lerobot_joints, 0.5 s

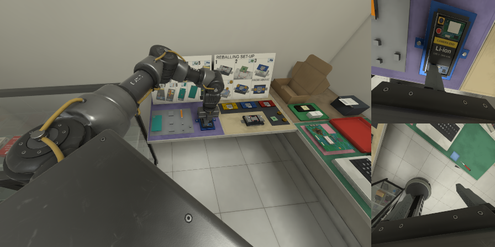R joints -21 146 28 91 -83 51 119, 458 -434 1229, 0 0 -100, 0 -100 0, 110. L joints 88 25 -114 76 -65 4 6, 584 252 781, 0 1 -100, 68 -73 0, 0. Torso joints 700. Base. Head 37 51. Camera 108 45 1391, 51 38 -77, 60 -80 0
{"right_j1.pos": -20.8, "right_j2.pos": 146.4, "right_j3.pos": 28.4, "right_j4.pos": 90.6, "right_j5.pos": -83.1, "right_j6.pos": 51.1, "right_j7.pos": 119.3, "right_grip.pos": 100, "left_j1.pos": 87.9, "left_j2.pos": 24.7, "left_j3.pos": -114.2, "left_j4.pos": 76.3, "left_j5.pos": -65.5, "left_j6.pos": 3.8, "left_j7.pos": 5.6, "left_grip.pos": 0, "t1.pos": 700.4, "forward.pos": 0.0, "left.pos": 0.0, "turn_left.pos": 0.0, "pan.pos": 37.2, "tilt.pos": 50.7}

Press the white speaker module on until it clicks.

{"right_j1.pos": -20.5, "right_j2.pos": 146.3, "right_j3.pos": 28.5, "right_j4.pos": 91.0, "right_j5.pos": -83.2, "right_j6.pos": 51.1, "right_j7.pos": 119.4, "right_grip.pos": 100, "left_j1.pos": 90.6, "left_j2.pos": 27.7, "left_j3.pos": -115.5, "left_j4.pos": 80.2, "left_j5.pos": -65.4, "left_j6.pos": 4.8, "left_j7.pos": 6.2, "left_grip.pos": 18, "t1.pos": 700.2, "forward.pos": -0.1, "left.pos": 0.0, "turn_left.pos": 0.0, "pan.pos": 37.1, "tilt.pos": 50.7}
